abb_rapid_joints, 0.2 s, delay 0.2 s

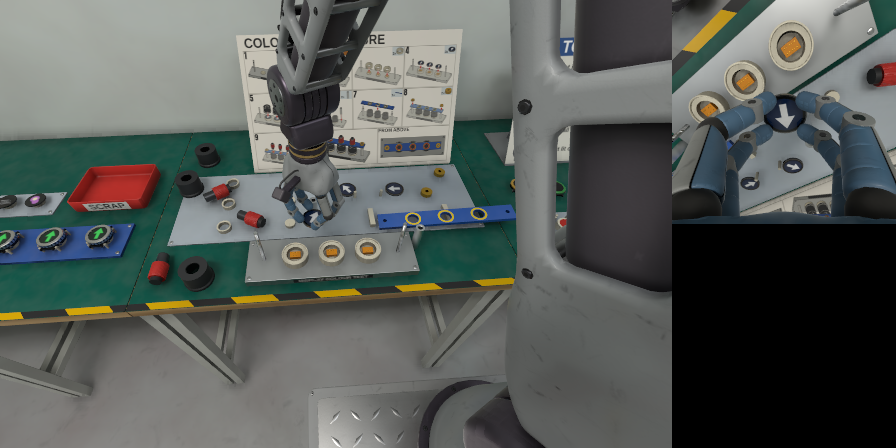R joints -27 23 123 0 34 -30, 692 203 95, 1 0 -100, 54 84 1, 18, tips 19 -14 147, 18 19 147, -18 21 147, -18 -20 147. Torso joints 384. Base. Head -4 51. Camera 297 185 546, 63 -4 -78, -7 -100 0
MoveAbsJ [-26.9,23.0,122.8,0.1,33.9,-30.4], vmax, fine, tool0;
g_MoveTo 17.8;
Set_thumb [19.4,-14.4,146.6];
Set_index [18.4,19.4,147.3];
Set_middle [-18.4,21.4,146.9];
Set_ring [-18.4,-20.2,147.3];
Set_torso [384.1];
Set_base [0.0,0.0,0.0];
Set_head [-3.8,50.8];

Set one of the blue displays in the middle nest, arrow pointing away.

MoveAbsJ [-25.6,19.8,131.4,0.2,29.1,-54.2], vmax, fine, tool0;
g_MoveTo 3.0;
Set_thumb [18.4,-5.0,143.0];
Set_index [18.4,2.4,141.3];
Set_middle [-18.4,6.3,141.9];
Set_ring [-18.4,-4.6,141.9];
Set_base [0.0,0.1,0.0];
